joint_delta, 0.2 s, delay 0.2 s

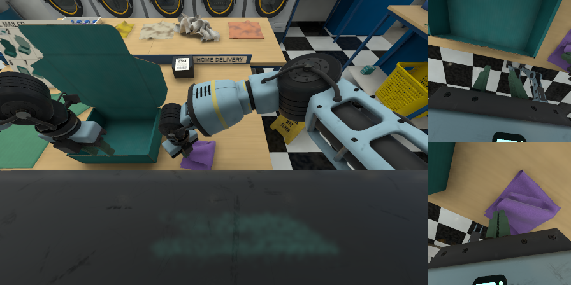R joints 104 -8 -112 84 -91 68 50, 375 112 47, 0 1 -100, 68 -73 -1, 2. L joints 121 79 -109 135 -92 85 -126, 325 341 170, 0 1 -100, -2 -100 -1, 41. Torso joints 476. Base. Head 0 60. Camera 132 0 560, 50 0 -87, 0 -100 0

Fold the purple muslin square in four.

R485487489494487491513498 B500500500
